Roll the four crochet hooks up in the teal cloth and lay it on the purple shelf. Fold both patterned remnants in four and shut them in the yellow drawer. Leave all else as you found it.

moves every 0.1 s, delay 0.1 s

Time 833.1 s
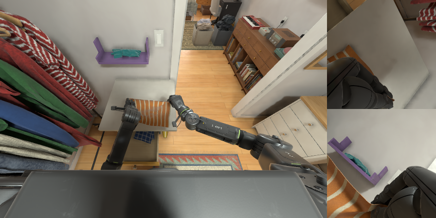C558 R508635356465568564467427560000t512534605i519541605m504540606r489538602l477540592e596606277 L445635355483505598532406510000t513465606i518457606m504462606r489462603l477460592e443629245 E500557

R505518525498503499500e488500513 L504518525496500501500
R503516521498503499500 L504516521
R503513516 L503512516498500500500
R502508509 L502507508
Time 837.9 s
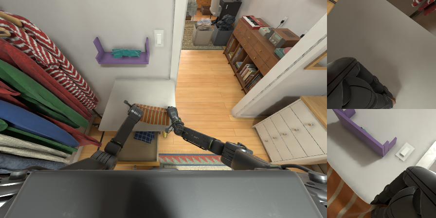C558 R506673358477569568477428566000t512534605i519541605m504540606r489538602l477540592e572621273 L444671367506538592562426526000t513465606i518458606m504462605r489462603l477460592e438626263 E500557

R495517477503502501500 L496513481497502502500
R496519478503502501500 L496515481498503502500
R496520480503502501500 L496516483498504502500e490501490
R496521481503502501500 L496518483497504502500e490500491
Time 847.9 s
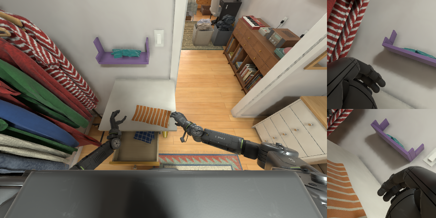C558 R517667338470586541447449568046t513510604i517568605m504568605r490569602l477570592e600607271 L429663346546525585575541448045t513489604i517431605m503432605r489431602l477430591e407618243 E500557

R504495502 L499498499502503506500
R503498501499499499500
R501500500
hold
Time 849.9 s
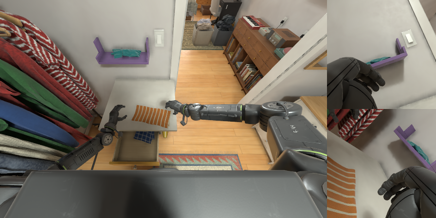C558 R511655350477594525424467556050t513508604i517570605m504571605r490571602l477573592e596584298 L436654346538558572512574434050t513492604i517430605m503429605r489429602l477427591e395609242 E500557

R493491511499495496500 L510492499499507519500
R493491510498494496500 L510492499499507519500
R493490511498494496500 L510492499499508518500e497498497
R492490511499494496500 L511491500499509516500e498498499
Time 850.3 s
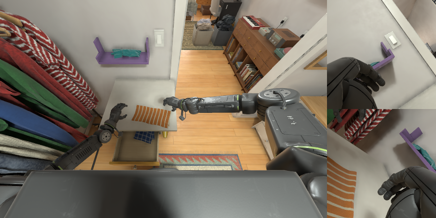C558 R507651355480596522418472550050t513508604i517570605m504571605r490571602l477573592e590574306 L439651346529568568487573433050t513492604i517430605m503429605r489429602l477427591e394607240 E500557

R491490511499495495500 L512491500498510515500e499499500
R488491510499494495500 L514491501496513513500e499499503
R487491510500494495500 L516491501495515510500
R485492510500494495500 L517491502494516509500
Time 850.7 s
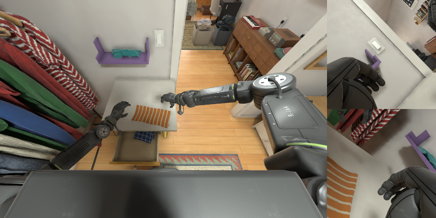C558 R504648358484597520414476546050t513508604i517570605m504571605r490571602l477573592e584567311 L443648346526574562469567433050t513492604i517430605m503429605r489429602l477427591e394607240 E500557

R485491511500494495500 L518491502493516508500
R485491511500494495500 L518491502493516508500
R485491510500493495500 L518491502493517508500
R485491510500493495500 L519491502493517508500
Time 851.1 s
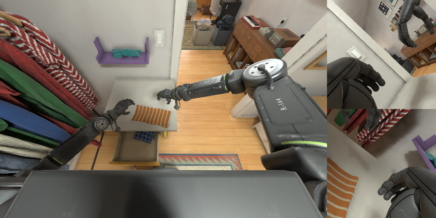C558 R498645362489598518409482538050t513508604i517570605m504571605r490571602l477573592e572558316 L450644347529582549447557437050t513492604i517430605m503429605r489429602l477427591e392605247 E500557

R485491510500494495500 L518490502493517508500
R485491510500494495500 L519490502493516508500
R485492510500494495500 L518490502494516508500
R485491510500494496500 L519490502494517508500
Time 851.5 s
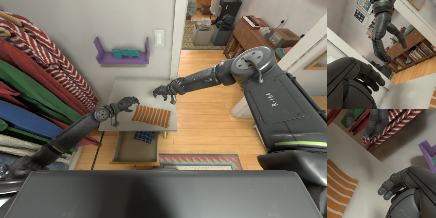C558 R493642366493598518406487532050t513508604i517570605m504571605r490571602l477573592e564553318 L456642347530588537432547443050t513492604i517430605m503429605r489429602l477427591e391602254 E500557

R485492510500494496500 L519491502494517508500
R488493508500495496500 L517492502495517509500
R490495506500496497500 L516495501497517510500
R492496504501497498500 L515496500499517510500
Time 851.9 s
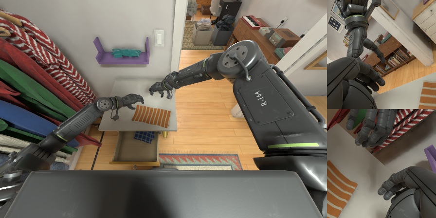C558 R488639369497599517404492525050t513508604i517570605m504571605r490571602l477573592e553550318 L462639348527593525418536456050t513492604i517430605m503429605r489429602l477427591e393601263 E500557

R493497503501497498500 L514496500500516510500
R493497503500498498500e488501500 L514496500500516510500
R493497503500498498500 L514496500500517510500
R493498503500498498500 L514497501500517510500
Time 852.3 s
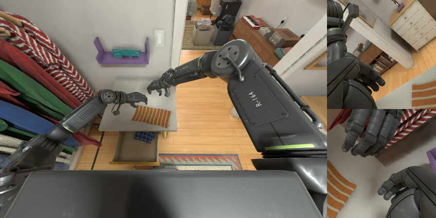C558 R485638371499599517403495522050t513508604i517570605m504571605r490571602l477573592e548549318 L466638348520596520407525473050t513492604i517430605m503429605r489429602l477427591e396600271 E500557

R493498503500498498500 L515497501500517510500
R493497504500497498500 L515497501500517510500
R492496503500497498500e489503499 L515496500500517510500
R493497503500498497500 L514496500500517510500
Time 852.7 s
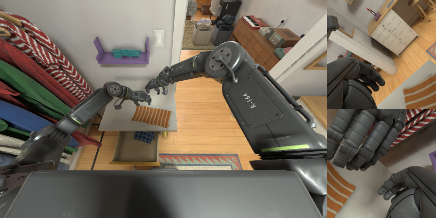C558 R482637372501599517402497519050t513508604i517570605m504571605r490571602l477573592e544550317 L470637349512598517401513494050t513492604i517430605m503429605r489429602l477427591e401599279 E500557

R493497503501498498500 L514496500500516510500
R495498503501498498500 L513497500500514508500
R496498502 L510498499500511507500e510491518
R498499501500499499500 Le505492512
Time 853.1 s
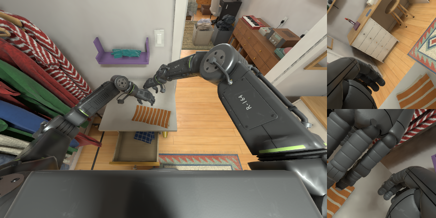C558 R480636374503598517401500516050t513508604i517570605m504571605r490571602l477573592e540551317 L475635349503599515401501514050t513492604i517430605m503429605r489429602l477427591e407596289 E500557

hold
hold
hold
hold
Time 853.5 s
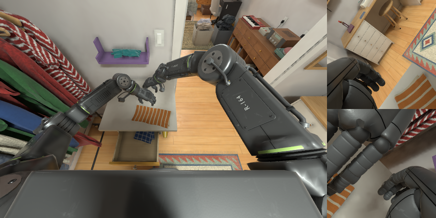C558 R479636374504598517401501516050t513508604i517570605m504571605r490571602l477573592e539551317 L475635349502599515401500516050t513492604i517430605m503429605r489429602l477427591e407595290 E500557

hold
hold
R502500498 L502501499
R502500497
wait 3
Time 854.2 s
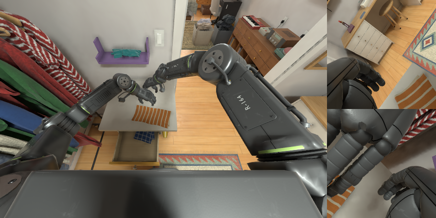C558 R479636374503598517401501516050t513508604i517570605m504571605r490571602l477573592e540551317 L475635349502599515401500516050t513492604i517430605m503429605r489429602l477427591e408595290 E500557

hold
R501503499 L501504499
R501508499e502510500 L501509499e501507502
R501515499e502517500 L501516498e501514502
R502522499e501523500 L501522499e501521502
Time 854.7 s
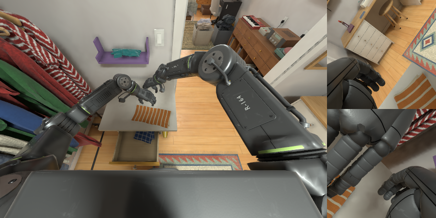C558 R479636374504598517401501516050t513508604i517570605m504571605r490571602l477573592e540550317 L475636349502599515401500516050t513492604i517430605m503429605r489429602l477427591e408594290 E500557

R502528499e500527500 L501527499e501524501
R501531499e499530500 L501530499e502526501
R501529499e499528500 L501529499e501525501
R501526498e499526500 L501527499e501525502
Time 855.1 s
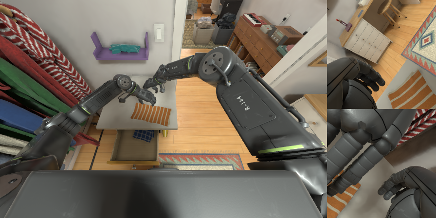C558 R479637374503598517401501516050t513508604i517570605m504571605r490571602l477573592e540551317 L475637349502599515401500516050t513492604i517430605m503429605r489429602l477427591e408594290 E500557

R501527498e499526500 L501527498e501525502
R501526498e499526500 L501526498e501525502
R501526499e499526500 L501526499e501525502
R501526499e499526500 L501526499e501525502
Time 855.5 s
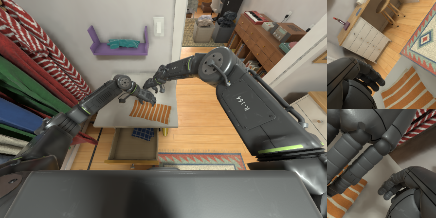C558 R479637374503598517401501516050t513508604i517570605m504571605r490571602l477573592e540553317 L475637349502599515401500516050t513492604i517430605m503429605r489429602l477427591e408595290 E500557

R502527499e499526500 L501527499e501525502
R501527499e499526500 L501527499e501525502
R501526498e499526500 L501526499e501525502
R501526498e499526500 L501526499e501525502
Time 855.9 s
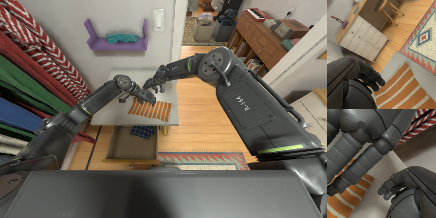C558 R479637374503598517401501516050t513508604i517570605m504571605r490571602l477573592e540553317 L475637349502599515401500516050t513492604i517430605m503429605r489429602l477427591e408595290 E500557

R501526499e499526500 L501526499e501525502
R501527499e499526500 L501527499e501525502
R501527499e499526500 L501527499e501525502
R501525499e499525500 L501526499e501525502
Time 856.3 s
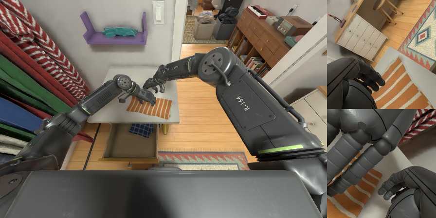C558 R479637374503598517401501516050t513508604i517570605m504571605r490571602l477573592e540553317 L475637349502599515401500516050t513492604i517430605m503429605r489429602l477427591e408595290 E500557

R501521499e500521500 L501522499e500523502
R501515499e500515500 L501515499e500518502
L501508499e500510502
hold
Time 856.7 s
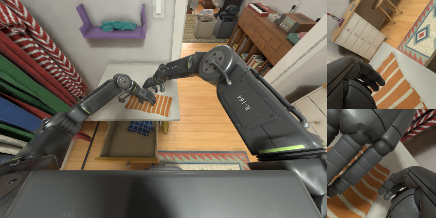C558 R479636374503598517401501516050t513508604i517570605m504571605r490571602l477573592e540551317 L475635349502599515401500516050t513492604i517430605m503429605r489429602l477427591e408594290 E500557

R501502498
hold
hold
hold
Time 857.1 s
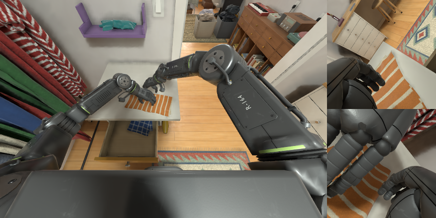C558 R479636374503598517401501516050t513508604i517570605m504571605r490571602l477573592e540551317 L475635349502599515401500516050t513492604i517430605m503429605r489429602l477427591e408595290 E500557

hold
R501505499 L500506499
R500510499 L499511499
R498517498e498518499 L498518498
R497521498500500501500e499524499 L497522498501500500500
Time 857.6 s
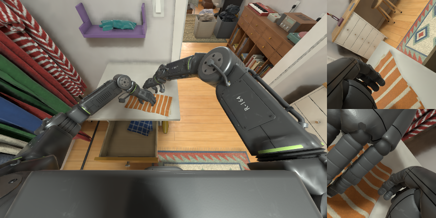C558 R479638374503598517401501516050t513508604i517570605m504571605r490571602l477573592e540553317 L475637349502599515401500516050t513492604i517430605m503429605r489429602l477427591e408595290 E500557

R497522498e499525498 L497523498
R499520499e498523498 L498521499
R500517499e498518497 L499517499
R501514499e499515497 L500514499
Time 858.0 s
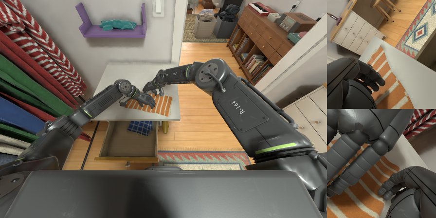C558 R478644374503599517401500516050t513508604i517570605m504571605r490571602l477573592e540561317 L474645349502599516401500516050t513492604i517430605m503429605r489429602l477427591e408598288 E500557

R500510499 L501510499
R501507499 L501508499
R501504499
R501503498
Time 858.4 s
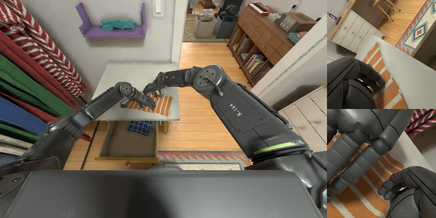C558 R478647374503599517401500516050t513508604i517570605m504571605r490571602l477573592e539565316 L474648349502599516401500516050t513492604i517430605m503429605r489429602l477427591e409599288 E500557

hold
Ri501500500 Li501500501
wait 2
Li501499500
Rt500505500i501494501m500495500r500495500l500496500 Lt500494500i501504500m500505500r500505500l500506500
hold
Rt500505500m500495500r500495500l500496500 Li500505500m500505500r500505500l500506500
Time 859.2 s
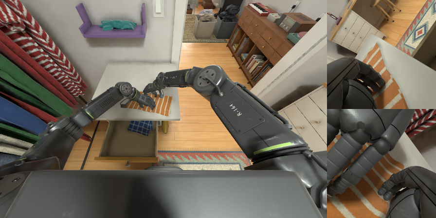C558 R478648374502598517401499516047t512510604i517570605m504569606r490568602l477570592e539566316 L474648349503599516401500516046t513490604i517430605m503432605r489432602l477430592e409599288 E500557

Rt500504500m500495500r500495500l500496500 Lt500496500m500505500r500505500l500506500
Rt500504500i500495500m500495500r500495500l500496500 Lt500496500m500505500r500505500l500506500
Rt500504500m500495500r500495500l500496500 Lt500496500i501505500m500505500r500505500l500506500
Rt500504500i500494500m500494500r500495500l500496500 Lt500496500m500505500r500505500l500506500
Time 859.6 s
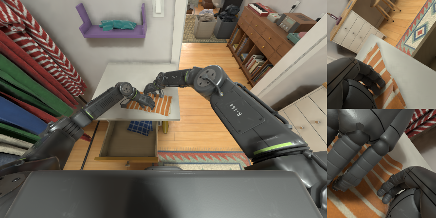C558 R478647374502598517401499516038t512515604i517567606m504562606r490562602l477565592e539566316 L474648349503599516401500516038t512486604i517431605m503438605r489438602l477438592e409599288 E500557

Rt500504500m500494500r500495500l500496500 Lt500496500m500505500r500505500l500505500
Rt500504500i501494500m499494500r500495500l500496500 Lt500496500i500505500m500505500r500505500l500505500
Rt500504500i501494500m499494500r500495500l500496500 Lt500496500m500505500r500505500l500505500
Rt500505500i500493500m500494500r500495500l500495500 Lt500495500i500505500m500505500r500505500l500505500
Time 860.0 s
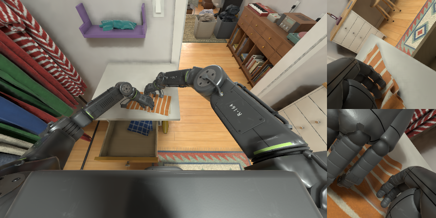C558 R478647374502598517401499516029t512519605i517565606m503555606r490556602l477561592e539566316 L474648349503599516401500516031t512482604i517433605m503444605r489444602l476444592e409599288 E500557

Rt500505500i500493500m500494500r500495500l500495500 Li500505500m500505500r500505500l501505500
Rt500505500i500492500m500494500r500495500l500495500 Lt500495500m500505500r500505500l501505500
Rt500505500i500491499m500494500r500495500l500494500 Lt501495500i500505500m500505500r500505500l500505500
Rt500505500i500490499m500494500r500495500l500494500 Lt501495500i501505500m500506500r500505500l500505500
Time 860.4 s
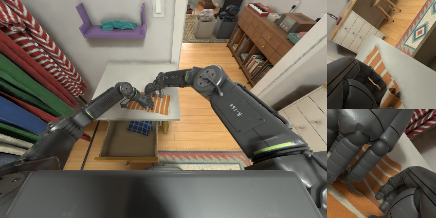C558 R478647374502598517401499516018t512524605i517560606m503548606r490550602l477554592e539565317 L474648349503599516401500516022t512477605i517435605m503450606r489450602l477451592e409599288 E500557

Rt500505500i501491499m500494499r500495500l500494500 Lt500495500i501505500m500506500r500505500l500505500
Rt500505500i501493500m500494500r500495500l500494500 Lt500495500i501506500m500506500r500505500l500505500
Rt500506500i500493500m500494500r500495500l501494500 Lt500495500m500506500r500505500l500505500
Rt500507499i500498499m500495499r500495500l501494500 Lt500494500i500506500m500507499r500505500l500504500
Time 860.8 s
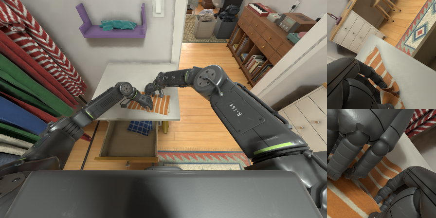C558 R478647374502598517401499516007t513527605i518552606m503542606r490544602l476547592e539565316 L474647349503599516401500516012t512472605i518439606m503456606r489456602l476457592e409599288 E500557

Rt500509499r500495500l500494500 Lt501493500i500506500r500505500
Rt500507498i500494498 Lt501493499i500506499
Rt501511496i500490498m501496498 Lt501492499i500507499
Rt501515494i500489497m501495497 Lt501496499
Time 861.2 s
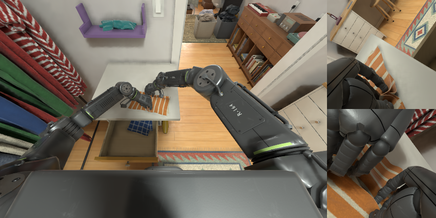C558 R478647374502598517401500516004t512529606i518551606m503540606r490539602l476540592e539565317 L474647350503599516401500516007t512470606i517442606m502458607r489461602l476460592e409599288 E500557

Rt501516494i500491497 Li500505500
Rt501515495 Li500505500
Li500505500
Li500506500
Lt501492498i500503499m501505498r500499500l500499500
Lt501487496i500505498m501506497
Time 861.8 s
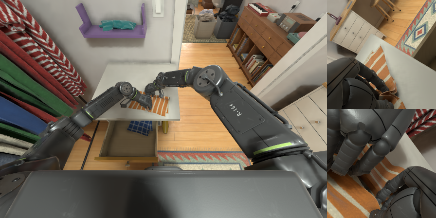C558 R478647374503598517401500516000t513531605i518546605m503540606r490538602l476540592e539565317 L474647350503599516401500516004t512470606i517448606m502458607r489462602l477460592e409599288 E500557

Lt502482494i500507497m501507496
hold
hold
hold
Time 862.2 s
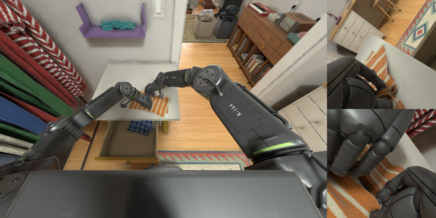C558 R478647374503598517401500516000t513531605i518546605m503540606r490538602l476540592e539565316 L474647350503599516401500516000t513466605i518449605m502458607r489461602l476459592e409599288 E500557

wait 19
R501501500 L500502499
R501499500 L500499499
R501495500e505495501 L500495499
R501491499e506492502 L501491499
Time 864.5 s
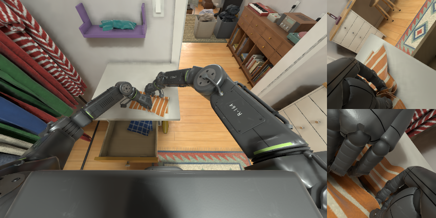C558 R478647374503599517401500516000t513531605i518546604m503540606r490538602l476540592e539565316 L474647349502599516401500516000t513465605i518450605m501457607r489461602l476459592e409599288 E500557

R501488499e508490501 L501488498
R501486498i499495499e504489503 L501487498
R501486498e505489502 L501487498
R501486499e504488501 L501486499
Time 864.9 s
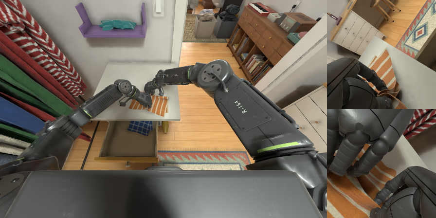C558 R478643374503599517401500516000t513533604i518545605m502540606r490538602l476540592e541562317 L474643349502599516401500516000t513464605i518450605m501457607r489461602l476459592e408598288 E500557

R502480499e506485503 L502480498
R501475497500499500500e510481502 L503474497500499500500
R502470496e512479502 L503470496499498500500e492485507
R502469495499498500500e513480502 L503469495e490480508
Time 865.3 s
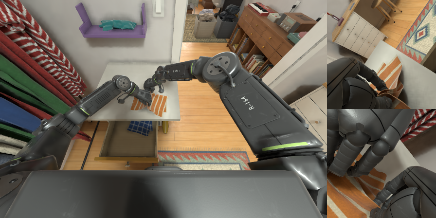C558 R478636373503598517401500515000t513533604i518545605m502540606r490538602l476540592e544557317 L474635349502599516401500515000t513464605i518450605m501457607r489461602l476459592e407595289 E500557

R502467496499498500500e512481501 L503469495499498500500l500501500e491478508
R502468496499498500500e512483500 L503469495e492478508
R502468496500498500500e511484500 L503469496499498500500e492477509
R502468496500498501500e511485499 L503469496e493478508
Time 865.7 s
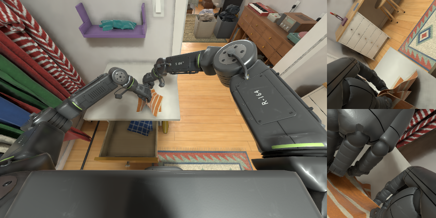C558 R478624372502599516401500513000t513533604i518545605m502540606r490538602l476540592e548550318 L475625347502599515401500513000t513464605i518450605m501457607r489461602l476460592e403589291 E500557

R502468496499498501500e509484499 L503469496499498500500e494477508
R502469496499498500500e507483498 L503469495e495477508
R501473497 L503474496500498500500e496480507
R501480497 L502481496
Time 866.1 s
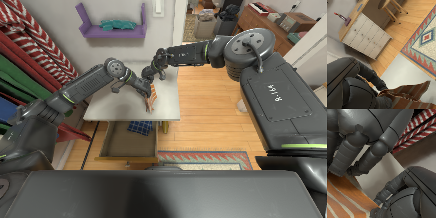C558 R478613371502599516401500511000t513533604i518545605m502540606r490538602l476540592e552544318 L476613346502599514401500511000t513464605i518450605m501457607r489461602l476460592e400581293 E500557

R501488498 L502488497
hold
hold
hold
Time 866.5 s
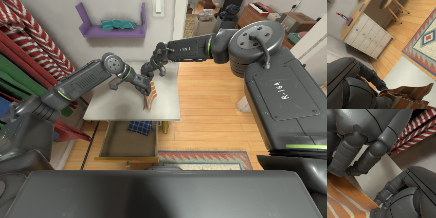C558 R478609371502599516401500511000t513533604i518545605m502540606r490538602l476540592e553540317 L476609346501599514400500510000t513464605i518450605m501457607r489461602l476460592e400578294 E500557

hold
hold
hold
hold
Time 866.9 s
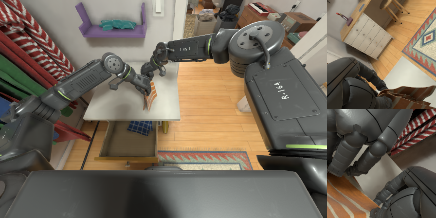C558 R479609371502599516401500511000t513533604i518545605m502540606r490538602l476540592e553540317 L476609346502599514401500510000t513464605i518450605m501457607r489461602l476460592e400578294 E500557

hold
hold
hold
hold
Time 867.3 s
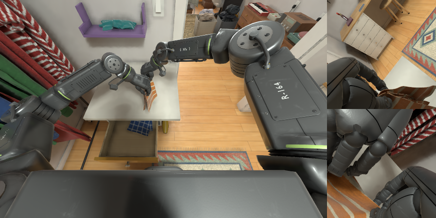C558 R479609371502599516401500511000t513533604i518545605m502540606r490538602l476540592e553540317 L476609346502599514401500510000t513464605i518450605m501457607r489461602l476460592e400578294 E500557

hold
hold
hold
hold
hold
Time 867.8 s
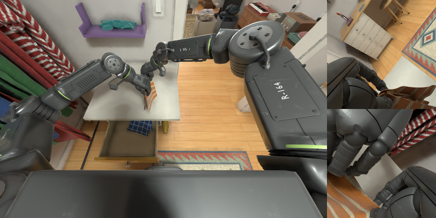C558 R479609371502599516401500511000t513533604i518545605m502540606r490538602l476540592e553540317 L476609346502599514401500510000t513464605i518450605m501457607r489461602l476460592e400578294 E500557

hold
R504501493500499500500 L504501493
R507501485 L508501485499499500500
R512502475500498501500 L513502475499498500500
R515502468500497501500 L517503468499497500500
R517502464499497500500 L519503464
